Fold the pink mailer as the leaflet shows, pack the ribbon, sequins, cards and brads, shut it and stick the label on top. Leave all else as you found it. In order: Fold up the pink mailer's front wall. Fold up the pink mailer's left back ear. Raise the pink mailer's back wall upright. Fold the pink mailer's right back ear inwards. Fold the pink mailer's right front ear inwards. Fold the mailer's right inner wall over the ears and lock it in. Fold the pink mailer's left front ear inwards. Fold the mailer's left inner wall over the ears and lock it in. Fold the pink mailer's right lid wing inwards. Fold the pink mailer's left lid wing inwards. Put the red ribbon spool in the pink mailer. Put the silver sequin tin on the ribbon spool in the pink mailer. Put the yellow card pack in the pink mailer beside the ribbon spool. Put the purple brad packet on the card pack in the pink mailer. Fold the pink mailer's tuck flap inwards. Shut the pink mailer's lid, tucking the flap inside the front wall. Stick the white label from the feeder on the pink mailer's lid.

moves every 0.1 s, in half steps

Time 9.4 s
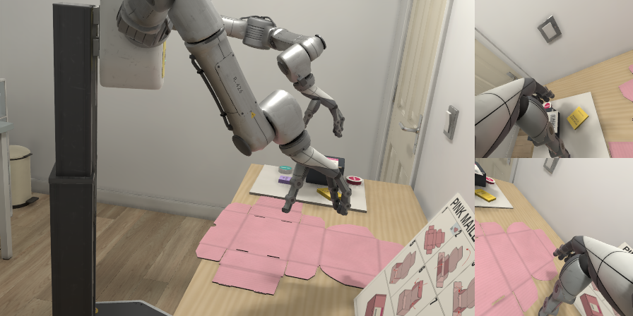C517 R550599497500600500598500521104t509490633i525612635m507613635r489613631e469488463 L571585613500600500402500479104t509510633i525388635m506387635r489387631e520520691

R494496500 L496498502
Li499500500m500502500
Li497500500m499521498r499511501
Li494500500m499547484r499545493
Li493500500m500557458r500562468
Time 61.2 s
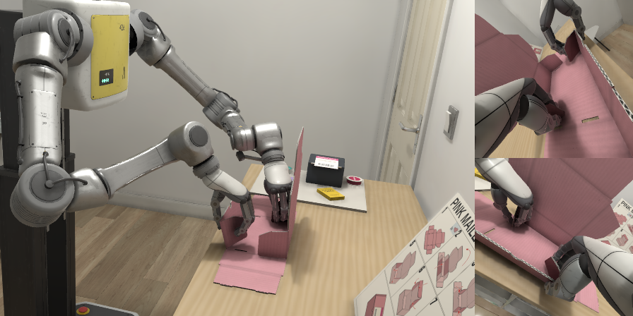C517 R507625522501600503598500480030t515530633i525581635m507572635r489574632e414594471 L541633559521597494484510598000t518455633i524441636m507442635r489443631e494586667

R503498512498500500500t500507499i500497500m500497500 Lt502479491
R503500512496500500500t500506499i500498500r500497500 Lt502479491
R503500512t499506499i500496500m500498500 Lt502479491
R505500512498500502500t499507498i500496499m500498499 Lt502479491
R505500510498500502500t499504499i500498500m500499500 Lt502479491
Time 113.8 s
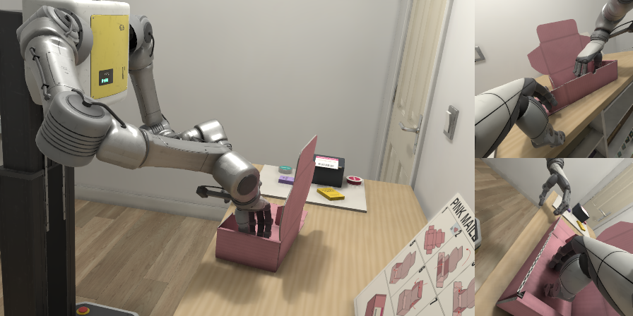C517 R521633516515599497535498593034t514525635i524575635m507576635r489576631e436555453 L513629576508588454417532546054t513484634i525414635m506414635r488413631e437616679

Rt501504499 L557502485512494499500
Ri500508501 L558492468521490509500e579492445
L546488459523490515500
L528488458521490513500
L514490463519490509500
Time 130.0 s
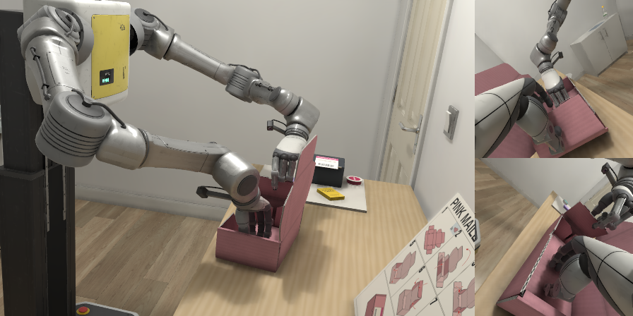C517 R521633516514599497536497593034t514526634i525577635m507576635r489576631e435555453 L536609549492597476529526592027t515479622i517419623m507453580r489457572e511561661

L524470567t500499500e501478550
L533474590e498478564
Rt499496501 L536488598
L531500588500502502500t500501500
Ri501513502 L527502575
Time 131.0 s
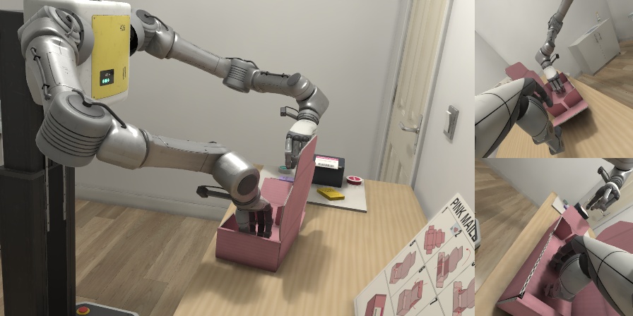C517 R521633516514599497536497593035t514525635i525576636m507576635r489576631e435555453 L547605581492597475530526592027t515479622i517419623m507453581r489457572e507557682

hold
hold
Ri501512501
Lt500501501i500499502m499500500
Lt499506506i500492508m499499512r500501505
Lt496516511i503481512m498490533r499499525
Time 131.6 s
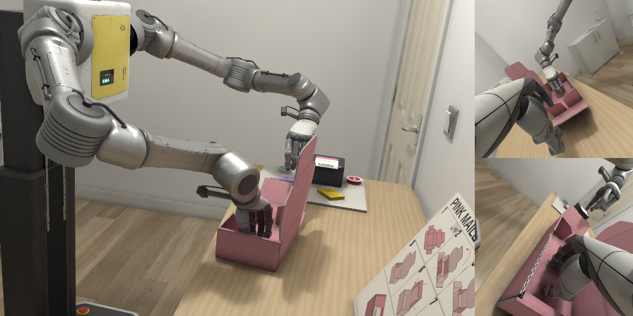C517 R521633516514599497536498593035t514525635i525577636m507576635r489576631e435555453 L547605581492597476531525592035t514484627i517412630m506454590r489458576e508557682

Rt500497500i501511501 Lt495525509i506475508m499460548r498471553
Lt496521504i507483504m500444539r498441551
Lt498512500m502455517r501442528
Lt499506499i503496500m501475502r502465505
Lm501487499r501483498
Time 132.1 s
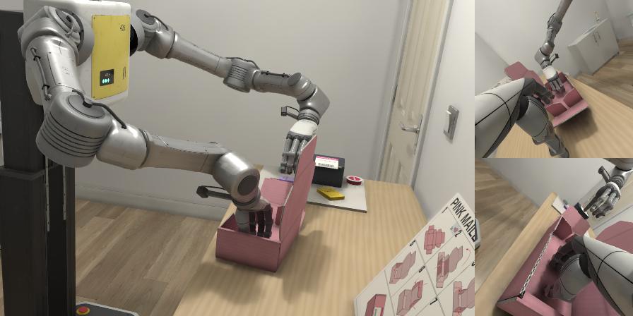C517 R521633516514599497536497593036t514525634i525577635m507576635r489576631e435555453 L548605581492597476531525592100t509509633i524390635m506395635r489397633e508557682

Rt500498500 Lm500492500r500490499
L504502508t500497500i500506500m500507500r500503499
Rt500499500i501507501 L511506517500500496500t501494500i500509500m500513500r500510500
Rt500505499i500499500m500498499 L518508525500500494500t501491500i500510500m500512500r500511500e499492510
Rt501511498i499495499m500497499 L520510529t502491500i500510500m500509500r500509500e498494508
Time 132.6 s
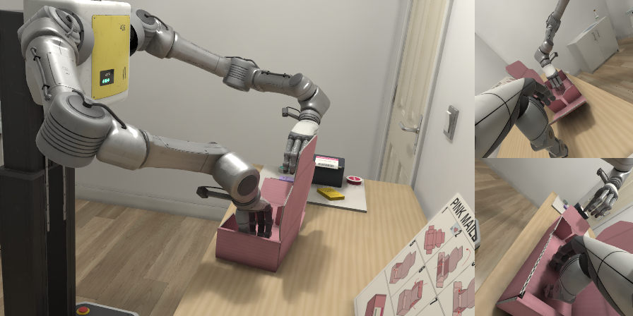C517 R521633516514599497536497593035t514524633i525577635m507575635r489576631e435555453 L550606585494597476531525592085t510502633i525399635m506402635r489400632e507556684

Rt501517497i499491499m500496499 L520508529502500496500t502490500i500510500m500509500r500509500
Rt502520496i499490498m500496499 L518508527502500494500t502490500i500510500m500510500r500510500
Rt500513497 L520508527502500494500t502490500i500510500m500510500r500510500
Rt498487503i501504502m500504501 L518510527502500494500t502490500i500511500m500505500r500510500
Ri501506503 L515512521502498494500t502489501i500505500m500505500r500505500
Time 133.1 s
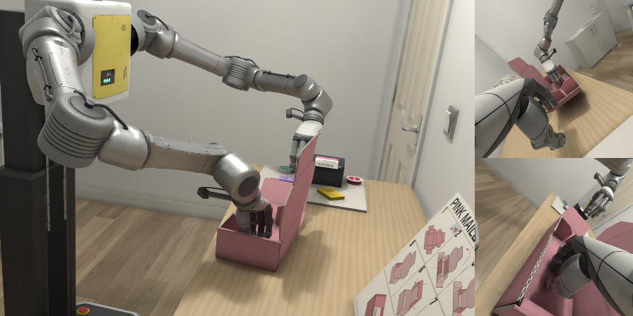C517 R522634517515599499536496593020t517537632i524572634m507573634r489576631e436555454 L556608593499597477532522592054t513486633i525416635m506415635r489416632e506556686

Rt497486503 L511518515t501496501i500504500m500504500r500504500
Rt498487503i501506503 L508526508500500496500t500497500
Rt498487502i501506502 L504532500t500498500i500502500m500501500
Rt498487502i501507502 L500534494t501488498i499507499m500503499
Rt498487502 L495534488500500500500t500499500i500501500m500501500
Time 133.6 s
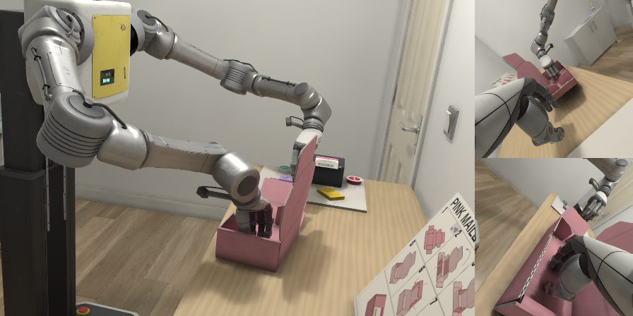C517 R521633517515599498536496593029t515530633i524573635m507576635r489576631e435555453 L557615594501597476533522592042t514478634i525420635m506419635r489418632e505559686

Rt498487502i501508502 L495530484498500500500i500498500
Rt498487502 L493528480496500502500m500499501
Rt498486501i501509501 L493520482
hold
Rt498486501i502510501
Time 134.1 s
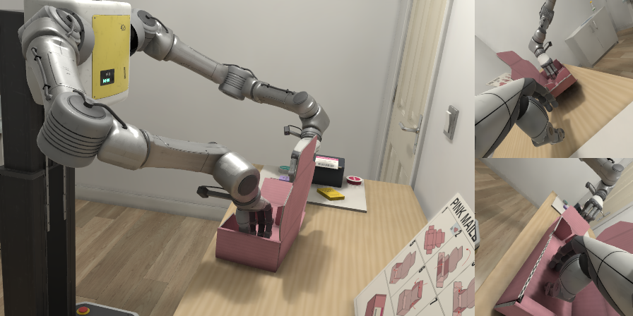C517 R521633517515599498536497593031t515528633i525574635m507576635r489576631e436555453 L556621590500597474532524591045t514480634i525419635m506419636r489418632e504564683

Rt497486502 L500500500
Rt497486502i501510502
Rt497485502i501510502 L495498486494500502500
Ri501511502 L488496465486502505500
L481494445478502507500e498522472
Rt497484501 L478490435473502510500
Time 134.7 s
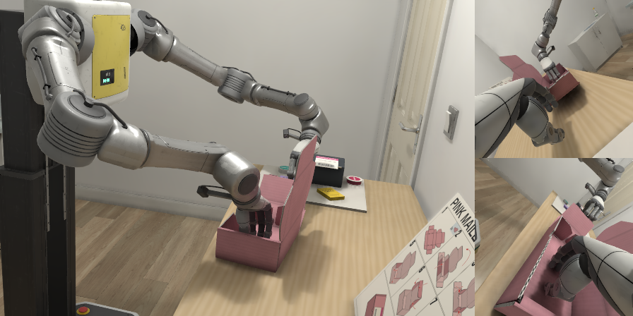C517 R521633517515599497536498593032t515527634i525575635m507576635r489576631e436555453 L553620584497594466532533589045t514480634i525419635m506419636r489418632e504566680

Ri501512502 L478486433471502510500
L476480433471504510500
L476482431473502510500m500499499
Rt498488501 L473490425475502510500
Rt498489501 L473502425480502507500e495530446
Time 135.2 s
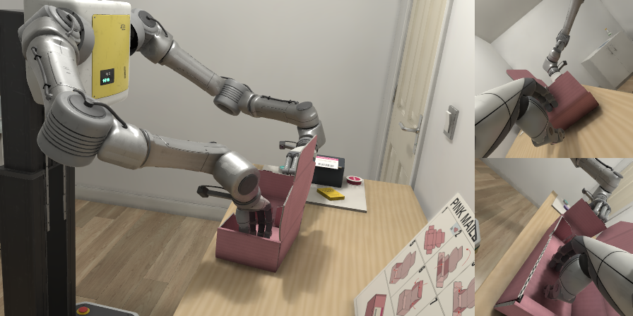C517 R521633517515599497536497593037t514523634i525576635m507576635r489576631e436555453 L548616567489583446531555578045t514480634i525419635m506420635r489418632e501576670

L476506431486502505500e497520452
Rt498490501 L478508441490500503500m500499501e498516460
Ri501510502 L481508451i500500501m500500501
Rt498490501 L485506457496500500500
Rt498491501 L485504457498500500500i501496501
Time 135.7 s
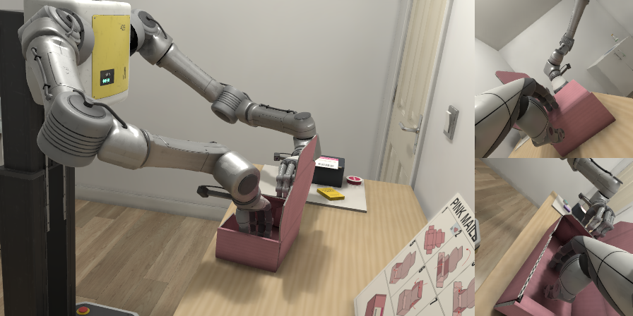C517 R521633517515599497536497593037t514523634i525576636m507576635r489576631e436555453 L542616551485576437529564571044t514480634i524422635m506418635r489418632e501580660

L488506467i501496501
Rt499492501 L493504482
Rt499492501
Rt499492501 Lt500499500
Rt499493501
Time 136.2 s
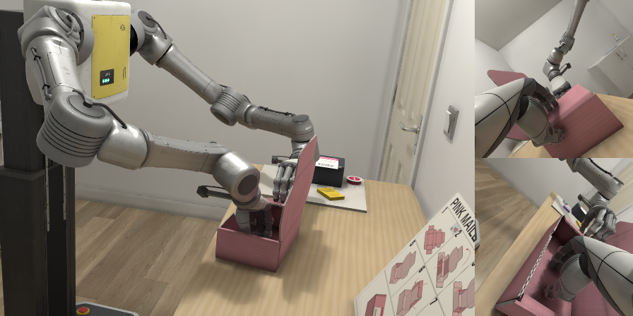C517 R521633517515599497536497593036t514523635i525576636m507576635r489576631e436555453 L540617547485576437529564571046t513480634i525417636m506418635r489418632e500580658

L500502498i499501499
L500504498506500498500i499506499m500504500r500504500
Rt499493501 L500506496518498495500m500505500r500505500
Rt499494501 L500510494525498490500i500505500m500505500r500505500
Ri501509501 L502512494529498488500i500501500m500501499r500504500
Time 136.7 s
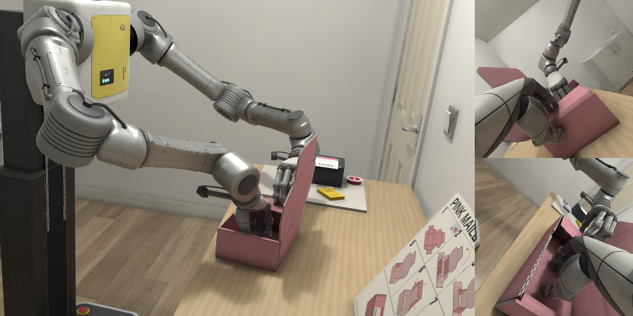C517 R521633517515599497536497593036t514524635i525577636m507576635r489576631e436555453 L540619546489584447531554578042t514480634i525422635m506421636r489424632e503577658

L502514496531496488500t500492499i500503499m500502499
L502512498533496488500t500493499e530450494
L500512496533496488500t500494499i500504499m500503499r500502500e529448488
Rt499494500 L500512494533496488500t500496500i500504500m500503500e527452480
Ri500508501 L500512492531498490500t499497500e522458473
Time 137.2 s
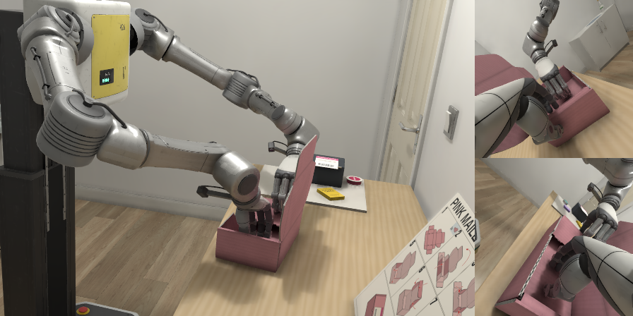C517 R521633517515599497536497593036t514524635i525577636m507576635r489576631e436555453 L540622546499596471532528590033t515473633i525424635m506424635r489427631e509565657

Ri500507501 L498514492531498490500t499497500i499503500m500502500r500502500
L498516494529498488500t499496500i500503500m500502500r500503500
Rt499496501 L500516494527498488500t499496499i500503500m500502500
L500514496520498493500t499495499i500503500m500503500r500502500
Lt499494499i500504500m500503500r500502500
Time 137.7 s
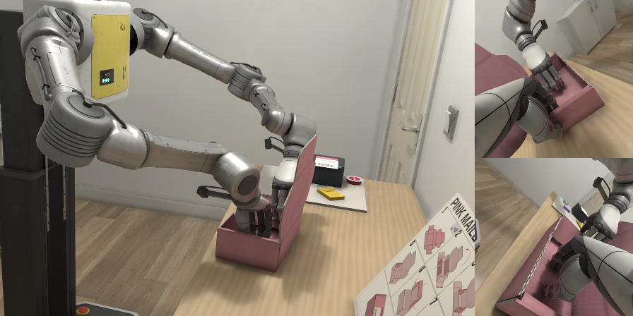C517 R521633517515599497536497593036t514524634i525577636m507576635r489576631e436555453 L541626546508600495532502595027t515471633i525428635m506428635r489430631e513558649

Ri500506501 Lt500492499
Lt500491498i500504499m500503499r500502500
Rt499496501 Lt500489498i499505499m500503500r500502500
Rt499497500 Lt499492498i499504499r500502500
Lt499495499i500501500m500501500
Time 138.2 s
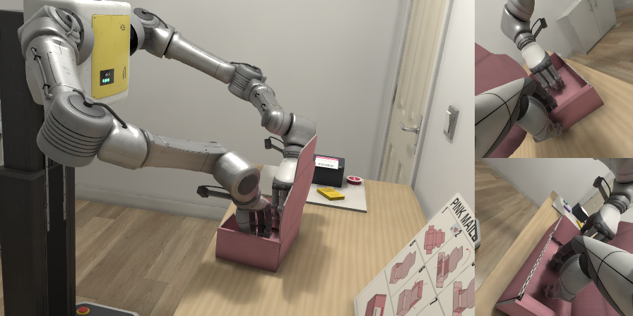C517 R521633517515599497536497593036t514524634i525577635m507576635r489576631e436555453 L541626546508600496532501595022t515469633i524431635m506431635r489433632e513557649

Ri500505501 Lt498497499i500499500
L498504498t499492498i500502499
L500510500t500483495i499507498m500503499
Rt500498500 L500516502t500482495r500503499
L500520500502500500500t499482495i500507499m500504499r500504499
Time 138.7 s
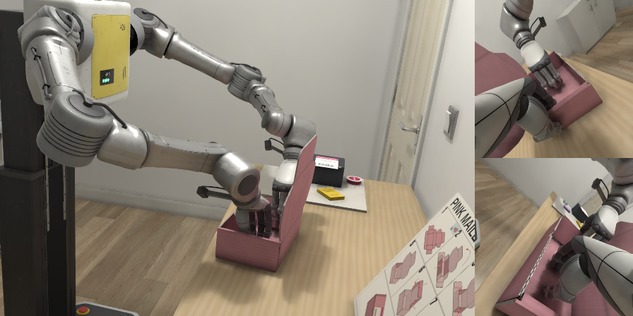C517 R521633517515599497536497593036t514523634i525577635m507576635r489576631e436555453 L541627546508600496532501595017t516466633i524434634m506433634r489434631e513558649

Rt500499501i501505501 L500522500t499483495i500506499
Rt500500501 L500522502502500500500t499482495i500506499m500503499
L500522502t499481494i499506498m500503499
Ri500504501 L500520500t499481494i499507498m500504499r500502499
Ri500503501 L498518500t498480493i499508497r500503499
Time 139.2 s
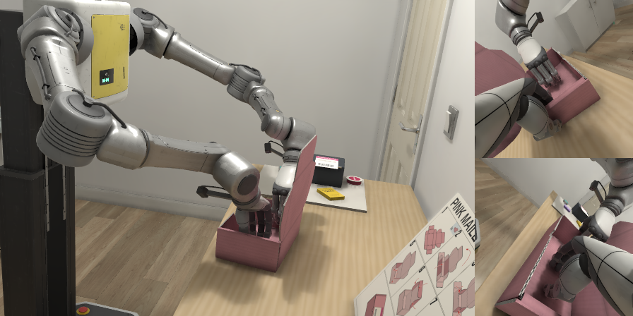C517 R521633517515599497536497593036t514524634i525577635m507576635r489576631e436555453 L542629547509600497531500595009t517463632i524437633m506436633r489436630e512559648

Rt500500501 L498516498t498480493i499508498
Lt498479493m500503500
Ri500503501 Lt498479492m500503499
R496524498 Lt498478491i499507497
Ri500502501 Lt498477491i499508497m500503499r500502499
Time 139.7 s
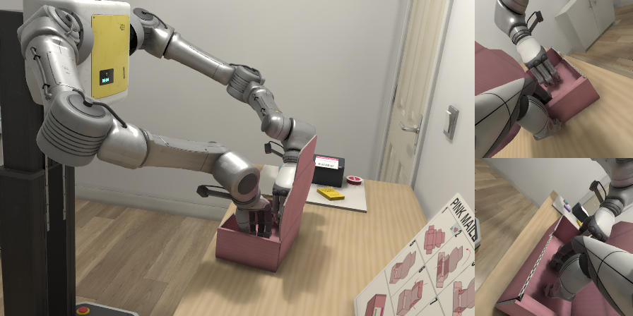C517 R521633517515599496536498593036t514524635i525577635m507576635r489576631e436555454 L542630547509600497531499595007t517461632i524439633m506438633r489437630e512559648

Lt498477490r500503499
Rt500501499 Lt497476490i499509497m500504499
L496510496500500504500t497475489
Ri500502501 L496506494500500506500t496480492i499507498m500503499r500502500
L498506494500500506500t495483493i499505498m500501499
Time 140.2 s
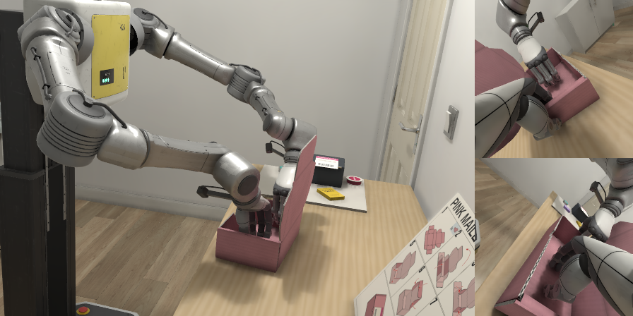C517 R521633517515599498536497593036t514523634i525576635m507576635r489576631e436555453 L542630547507600498531500595006t517461632i525439633m507438633r489438630e512559648

Rt500503500 Lt494486495i499503499
L496506496t494487495i499502499m499500500
Lt493488496i500501499
Rt501504500 Lt493489496
R494506498t500499500i501506501m500505501r500504500 Lt492490497i500501500r500501500
R488472501i501507501 Lt492490497
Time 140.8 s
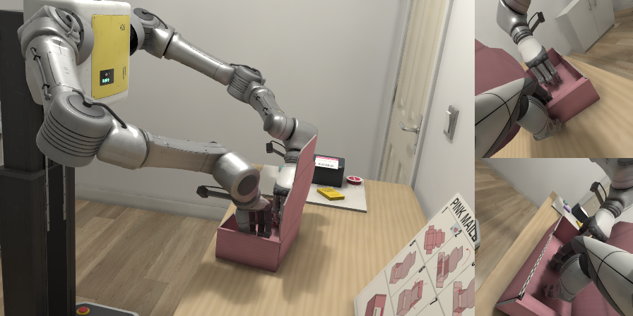C517 R521633516514599497536497593036t514525634i524578636m507577635r489577631e435555453 L542630547506600498531500595008t517462632i524438633m506437633r489438631e512559647

R486436503t500497500m500503500e495460484 Lt493490497i500501500m501500500
R486410505i500500499 Lt493490497i500503500m501502500r500502499
R484408507i499498499 Lt493490497m500502500
R486412507t500499500i499498499 Lt493490497
R490432505i500499500 Lt493490497i499504499m500503499
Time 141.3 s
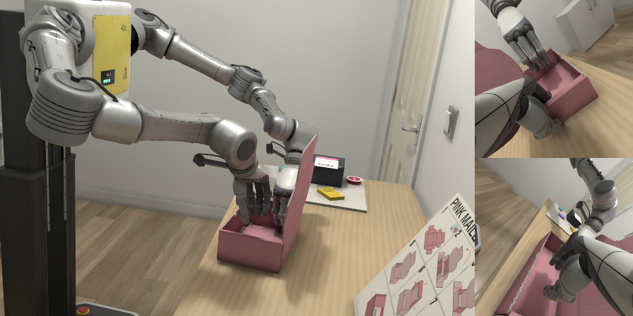C517 R518616517514599497536498593042t514522634i525581636m507580635r489580631e432543448 L542630547506600498531500595007t517460632i525437634m506437634r489438631e512559648

R494466504i500499500 Lt493490497
Lt493490497i500505499
Lt493490496m500503499
Lt493490496
R498498502 Lt493489496m500504499
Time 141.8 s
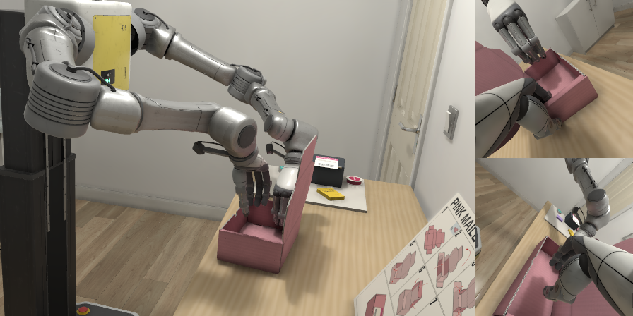C517 R517609517514599497536498593042t514521634i525580636m507580635r489580631e432541448 L542630547506600498531500595006t517460632i525438635m507438634r489438631e512559648

Ri500493500m500492500r500493500 Lt493489496
Ri502492501m500490501r499490500 Lt493489497
Ri500483496m499484494r499484495 Lt493489497
Ri498483495m499484493r499484494 Lt493489497
Ri497484494m499485492r500485493 Lt493489496i499505498m499504499
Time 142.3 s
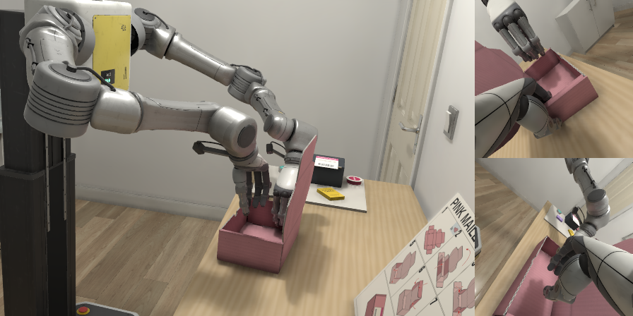C517 R517609517514599497536498593027t514521634i525565634m506565632r488565628e432541448 L542630547506600498531500595006t517460633i525438635m507438634r489438630e512559648

Ri498485493m500486491r501486492 Lt493489496
Ri498485492m500487490r501487491 Lt493489496
Ri498486491m500488490r501487491 Lt493489496m500504498
Ri498490492m500489489r501488490 Lt493489496
Ri499494494m500490488r501489489 Lt493489496
